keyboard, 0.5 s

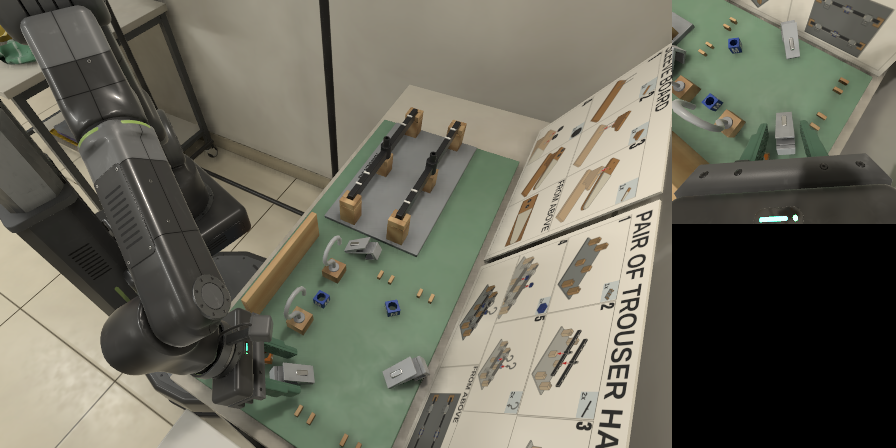R -96 584 195, 55 83 8, 15 0 -99, 45. Base. Camera 630, -4 78 62, 100 5 0

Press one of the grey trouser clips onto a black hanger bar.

> f1 x40
